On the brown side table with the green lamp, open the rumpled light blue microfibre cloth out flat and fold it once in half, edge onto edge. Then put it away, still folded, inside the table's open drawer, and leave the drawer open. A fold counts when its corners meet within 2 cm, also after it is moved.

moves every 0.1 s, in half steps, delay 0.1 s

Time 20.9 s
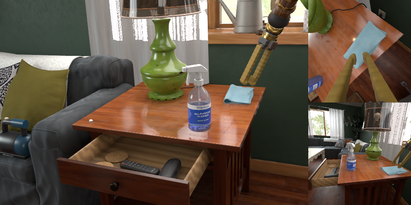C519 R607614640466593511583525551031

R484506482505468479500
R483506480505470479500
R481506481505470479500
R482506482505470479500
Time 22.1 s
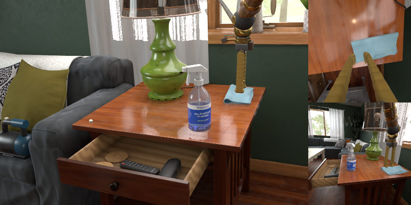C519 R596618628502599511535489593038

R499500498
hold
hold
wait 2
R497514499
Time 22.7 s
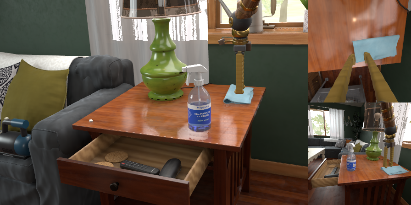C519 R596618628504599512532488594038

R495532498
R492546497
R493548499
R496542500
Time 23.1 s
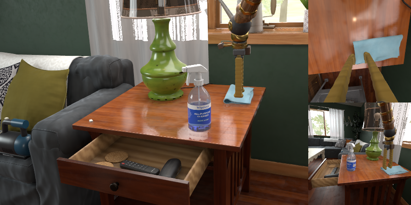C519 R595625627504599512533488594038

R498530501
R500522500
R500518500
hold
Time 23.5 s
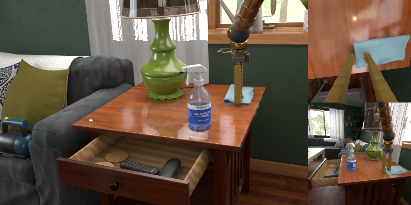C519 R594632628504599512532488594038

hold
R500504500500500500490
R500504500500500500490
R500504500500500500490
hold
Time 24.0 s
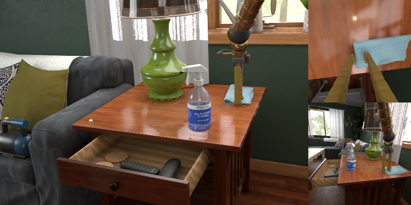C519 R594632628504599511532488594038

hold
R500502500502500499490
R500502500500500500490
R499502498500500500490
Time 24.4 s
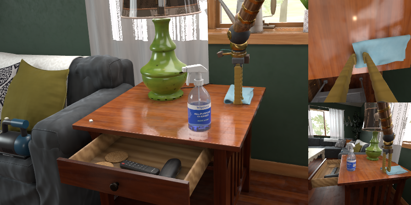C519 R594632628504599512532487594022

R501502497500500500490
R499502498500500500492
R500502500498500501493
R499502498498500501494
